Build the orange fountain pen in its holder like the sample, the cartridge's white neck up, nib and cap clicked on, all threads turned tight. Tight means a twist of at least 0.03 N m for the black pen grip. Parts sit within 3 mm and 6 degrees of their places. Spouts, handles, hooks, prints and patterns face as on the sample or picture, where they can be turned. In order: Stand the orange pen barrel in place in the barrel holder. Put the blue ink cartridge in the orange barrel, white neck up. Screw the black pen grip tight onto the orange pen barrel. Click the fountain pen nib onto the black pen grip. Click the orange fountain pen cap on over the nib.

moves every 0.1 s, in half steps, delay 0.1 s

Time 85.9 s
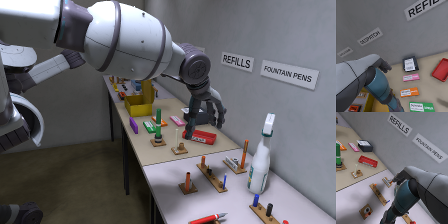C520 R535571410500600500572500569119t521486652i530630654m506630655e421490340 L487554551500600499429499430119t522514652i530370654m506370654e369541574

hold
R500494500e495486510 L500494498e508512499
R498480500e490460525 L498480498e520524497
R498464500e488436535 L498464500e527524492
R498452500e489426539 L498450502e527514486
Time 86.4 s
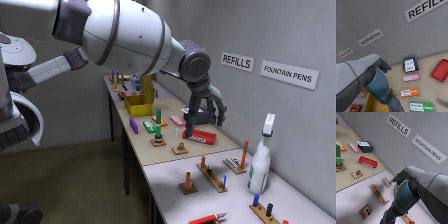C520 R535567410500600500572500569119t521486652i530630654m506630655e419483344 L487549550500600499428499430119t521514652i530370654m506370654e372544573

R500446498e487426539 L498444498502500500500e529506480
R500450498e490434533 L500450498502500500500e523498482
R500458500e494444524 L502460498e517490485
R502462500e497452514 L502462500e515488485
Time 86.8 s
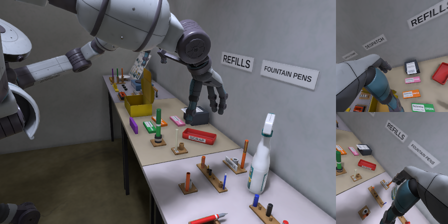C520 R535556410500600500572500569119t521486652i530630654m506630655e418468351 L486538550500600500428500430119t522514652i530370654m506370654e377544570

R502460500e497456508 L502460500e517490483
R500460500e498460504 L502462500e517492481
R500464500e500462502 L500466502e519498481
R502476502e506466498 L500478502e519506481
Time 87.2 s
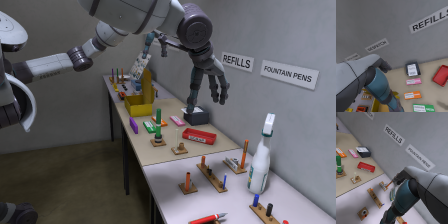C520 R535547410500600500572500569119t521486652i530630654m506630655e417460353 L487529550500600499428500430119t521514652i530370654m506370654e381542566

Re508478499 Le519518481
L504504502500500502500
L504506500
hold
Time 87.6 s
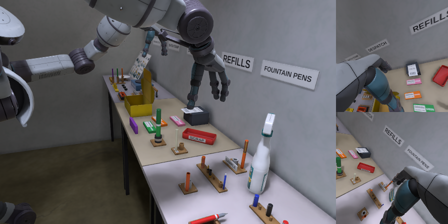C520 R535547410500600499572501569119t521486652i530630654m506630655e419457353 L487529551499600499428499430119t522514652i530370654m506370654e383545563

hold
hold
Li499500500m500506500
Li496500500m500535495
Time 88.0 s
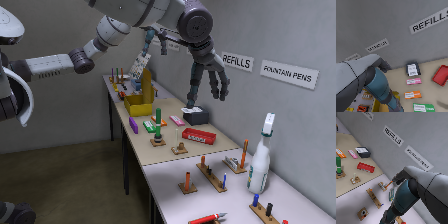C520 R535546410500600500572500569119t521486652i530630654m506630655e418457352 L487529550499600499428499430119t521514652i530370654m506371654e383544563

Li494500499m501564471
Li493500499m502562449
Lm503536448
Lm502512468
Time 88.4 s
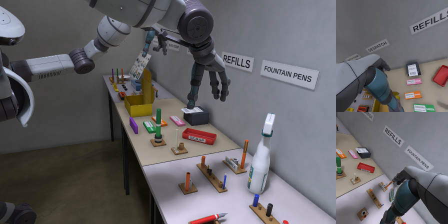C520 R535546410500600500572500569119t521486652i530630654m506630655e418457352 L487529550499600499428499430087t522514652i522371653m508443606e383544563

hold
Lm500501496
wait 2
Ri499500500m500495500
Ri496500500m500471496
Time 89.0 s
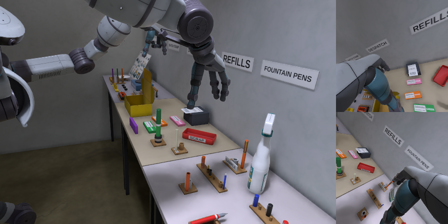C520 R535546410500600500572500569119t521486652i530630654m506630655e418457352 L487529550499600499428499430086t522514652i522370653m509445593e383544563

Ri494500499m501438475
Ri493500499m502437452
Rm502460449
Rm502485469
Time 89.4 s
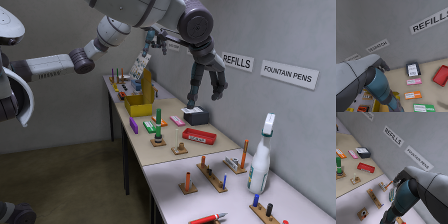C520 R535546410500600500572500569089t521486652i523629653m507562618e418457352 L487529550499600499428499430086t522514652i522370653m509445593e383544563

Rm501496489
Rm500498493
hold
Rm500500496
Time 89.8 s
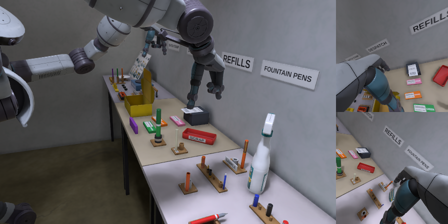C520 R535546410500600500572500569085t521486652i522630653m508554595e418457352 L487529550499600499428499430086t522514652i522370653m509445593e383544563

hold
hold
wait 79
R496522498t500503501i500490502e505512484 L507510480500510500500t500497501i500510502e498500504
R492546495t500506501i500486502e510522473 L517522459500522500500t500494501i500514502e493496508
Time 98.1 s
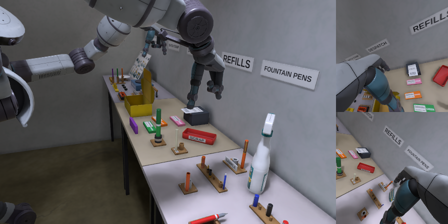C520 R535548410500600499572500569084t521487652i522627653m508555593e419458351 L487530549499600499426499432084t522513652i521373653m509445593e383544564

R491570491500504500500t500509501i500485501e514520477 L526530444500530500500t500491501i500515501e489490509
R489584489500508500500t500510500i500489500e513512489 L528532436500534500500t500490500i500512500e489484509
R485596491502514498500t500510500i500490500e514504505 L529534432498536500500t500490500i500510500e489480507
R482600493502520496500t500510500i500490500 L529534434498538498500t500489500i500510500e489482507
